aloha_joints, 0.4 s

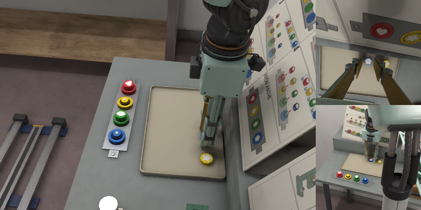R joints -31 59 75 0 46 30, 841 496 38, 0 0 -100, 3 -100 0, 41. Torso joints 146. Camera 756 -47 635, -5 72 -70, 99 10 3
[-0.548, 1.032, 1.303, 0.003, 0.808, 0.520, 0.23, 0.146]

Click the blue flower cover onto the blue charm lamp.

[-0.548, 1.039, 1.303, 0.002, 0.800, 0.521, 0.23, 0.146]
